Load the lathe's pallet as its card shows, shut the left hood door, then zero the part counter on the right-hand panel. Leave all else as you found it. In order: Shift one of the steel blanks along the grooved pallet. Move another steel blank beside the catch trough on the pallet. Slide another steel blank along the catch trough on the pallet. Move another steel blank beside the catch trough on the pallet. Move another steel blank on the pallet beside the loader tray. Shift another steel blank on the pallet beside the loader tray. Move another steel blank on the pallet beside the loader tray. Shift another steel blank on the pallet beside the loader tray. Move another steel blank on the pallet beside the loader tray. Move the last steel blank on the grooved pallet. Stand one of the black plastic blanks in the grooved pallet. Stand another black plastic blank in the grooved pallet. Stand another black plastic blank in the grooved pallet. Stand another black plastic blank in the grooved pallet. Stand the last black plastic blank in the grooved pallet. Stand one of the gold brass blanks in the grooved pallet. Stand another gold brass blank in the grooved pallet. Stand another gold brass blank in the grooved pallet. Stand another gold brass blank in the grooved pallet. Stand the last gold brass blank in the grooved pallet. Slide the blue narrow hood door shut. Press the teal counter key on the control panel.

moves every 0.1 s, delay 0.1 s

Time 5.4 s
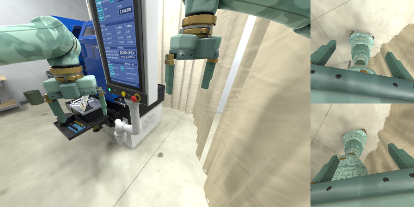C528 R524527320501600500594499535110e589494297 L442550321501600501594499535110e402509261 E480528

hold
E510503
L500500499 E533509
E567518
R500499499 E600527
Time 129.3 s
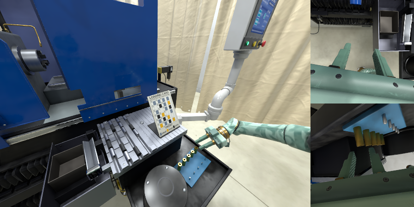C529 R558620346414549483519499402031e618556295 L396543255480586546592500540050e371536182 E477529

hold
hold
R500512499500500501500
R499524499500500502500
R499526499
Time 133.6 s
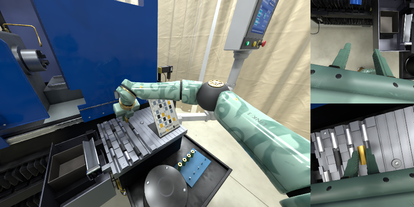C529 R460588365473588538581499558017e544533321 L396543255480586546592500540050e371536182 E477529

hold
hold
hold
R501508499
R501515499
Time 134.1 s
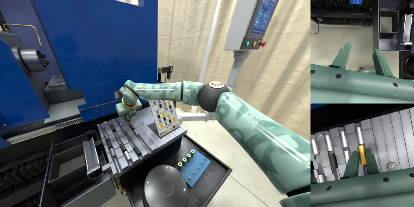C529 R461589366473588538581500558017e545534321 L396543255480586546592500540050e371536182 E477529

R501515499
R501510499501500500500
R501505499
R500502499500500500511
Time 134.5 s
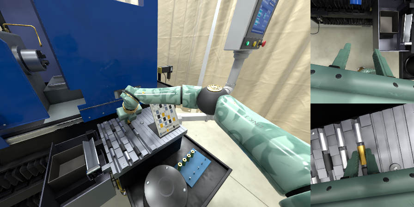C529 R461595366473588539581499558017e545537322 L396543255480586546592500540050e371536182 E477529

hold
hold
R501500500
R501499500
R500496500
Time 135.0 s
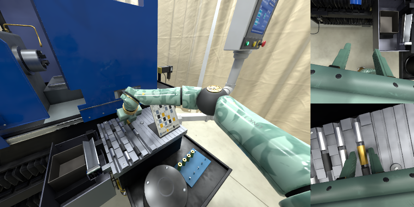C529 R461595366473588538581499558028e545537322 L396543255480586546592500540050e371536182 E477529

R499491499
R496483492499500500503
R493478482498501500504
R498478467495504501500
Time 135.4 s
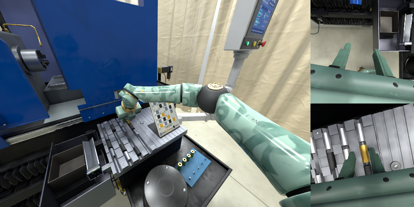C529 R460589362473589537582500558032e544533321 L396543255480587546592500540050e371536182 E477529

R507482454491508503500
R519485444488511505500
R529489440485513505500
R536491443483515506500
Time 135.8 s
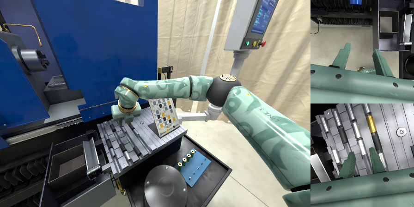C529 R466583341473592527589513544032e554528321 L396543255480586546592500540050e371536182 E477529

R540494452482516506500e545508501
R548499468480517507500
R556503483478518508500
R563505494477519508500
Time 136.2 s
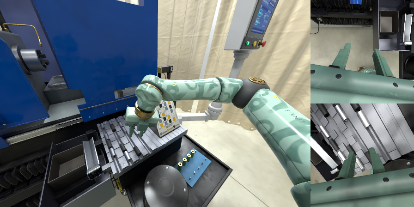C529 R486581326467594509594532515032e577533320 L396543254480587546592500539050e371536182 E477529

R565507498477520508500
R564507500477520509500
R565507502476521509500
R565507503476521509500
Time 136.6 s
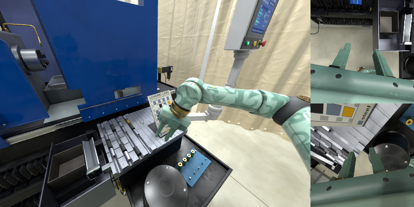C529 R513584326455589490587542475032e606543307 L396543254480586546592500539050e371536182 E477529

R563507503477520508500
R558511506477520508500
R551518510477521509500
R542528516477521509500
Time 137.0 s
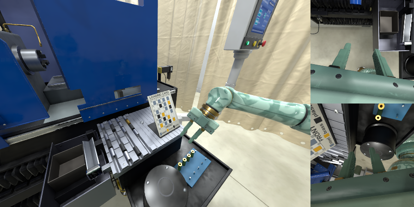C529 R537589329439576478569537438032e622546290 L396543254480586546592500539050e371536182 E477529

R533536521477521509500
R525541522477520509500
R522543521478520508500
R516545515479519508500
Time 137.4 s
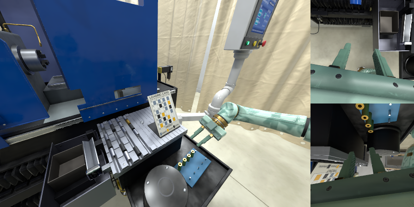C529 R549605338423559475542518411032e623550289 L396543254480586546592500540050e371536182 E477529

R509543509481518507500
R504534504486514506500
R501522501491509503500e495506505
R500511499496505501500
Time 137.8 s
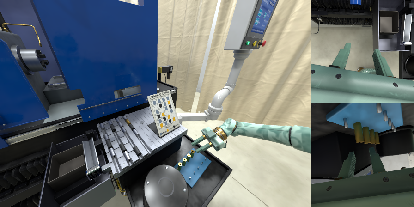C529 R551620340414548480523500403032e620556292 L396543254480586546592500540050e371536182 E477529

hold
hold
R500499500500500500500
hold
R500501500
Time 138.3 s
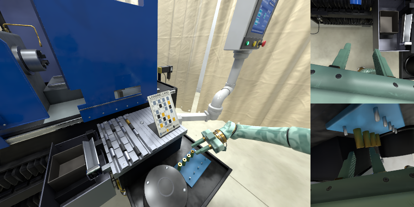C529 R551621340414547481521499402032e620556293 L396543255480586546592500540050e371536182 E477529

R500511500
R500521500
R500522500
R500517500
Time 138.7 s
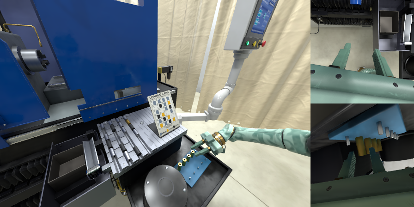C529 R551628340414547481521499402032e617559295 L396543255480587546592500540050e371536182 E477529

R500509500500500500500
R500504500500500500468
R501501500
hold
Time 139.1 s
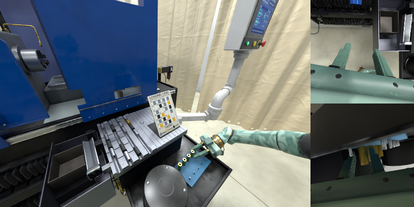C529 R551631340414547481521499402017e616560296 L396543255480586546592500540050e371536182 E477529

hold
R500499500
R500495500
R500488499
R500474499502498499500
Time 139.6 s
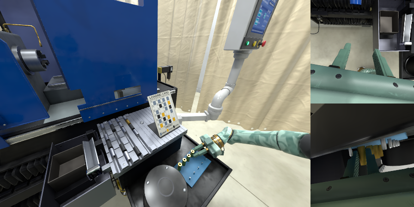C529 R551629340414547481521499402017e617559295 L396543255480587546592500540050e371536182 E477529

R500462499505495498500
R499451498510490496500
R496446495515486495500
R490447490519482493500
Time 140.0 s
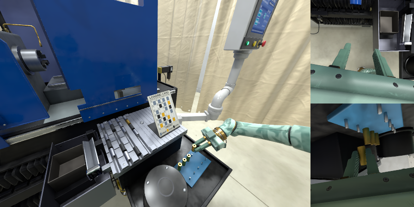C529 R551613340418553478531508405017e622552290 L396543255480586546592500540050e371536182 E477529

R484453484521480492500
R479460479521480491500
R476464477522480491500
R469470478523479491500
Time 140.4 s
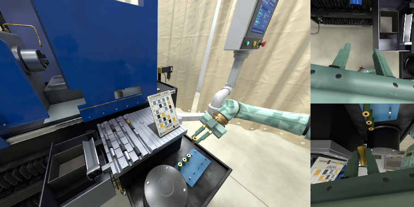C529 R544594333432569476557530424017e624547288 L396543255480587546592500540050e371536182 E477529

R462476481522479492500e487493519
R453485486521480492500e477492530
R447491490522480492500
R443494491522480492500
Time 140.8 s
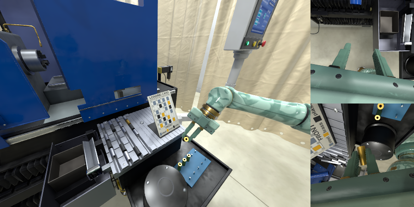C529 R526586326448584483580541457017e615544300 L396543255480586546592500540050e371536182 E477529

R441494492522480492500
R441494492523480492500
R441494492523480492500
R440494492523480492500e431475527
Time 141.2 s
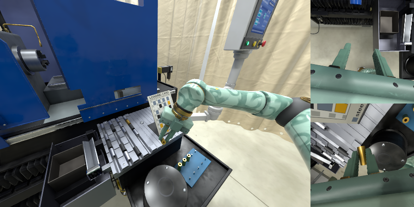C529 R502583323462593499592538496017e591538316 L396543255480587546592500540050e371536182 E477529

R440494494522480492500
R441498501522480492500
R444504510522480492500
R448511522522481492500
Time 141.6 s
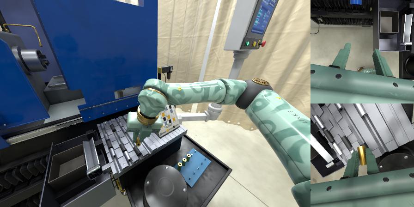C529 R476582322471594520592521534017e561529322 L396543255480586546592500540050e371536182 E477529

R455516529520483493500
R467514526515487495500
R480509518509492497500
R491504509504496499500
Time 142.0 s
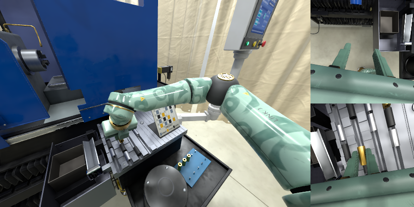C529 R459588332473589537582501557017e545528320 L396543255480587546592500540050e371536182 E477529

R498502503
hold
hold
R500507501
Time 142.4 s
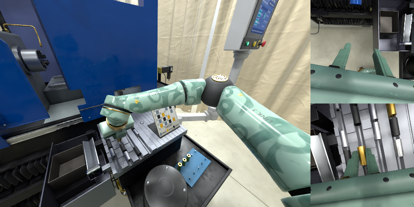C529 R458589334473589538581500559017e544528320 L396543255480586546592500540050e371536182 E477529

R500514501501501500500
R501515501
R501510500
R501505500
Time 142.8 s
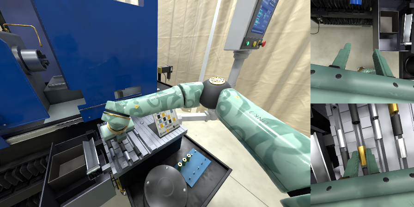C529 R458594334473588539581499558017e544531321 L396543255480587546592500540050e371536182 E477529

R501502500500500500511
R501501500
hold
hold
